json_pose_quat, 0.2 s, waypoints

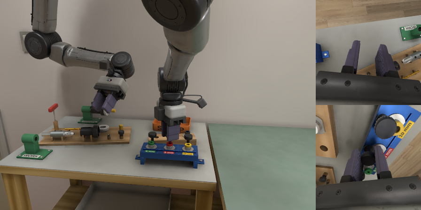R 368 27 83, 1 0 -100, 30 -95 1, 25. L 158 103 157, -41 -62 -67, -83 55 0, 31. Base. Camera 246 -599 385, 12 94 -31, 99 -13 0
{"right": {"position": [0.368, 0.027, 0.083], "rotation": [0.002, 0.988, 0.152, 0.002], "gripper": 0.025}, "left": {"position": [0.158, 0.103, 0.157], "rotation": [0.358, 0.432, -0.805, 0.193], "gripper": 0.031}, "base": [0.000, 0.000, 0.000]}

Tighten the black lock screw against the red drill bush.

{"right": {"position": [0.367, 0.027, 0.083], "rotation": [0.001, 0.988, 0.152, 0.002], "gripper": 0.016}}
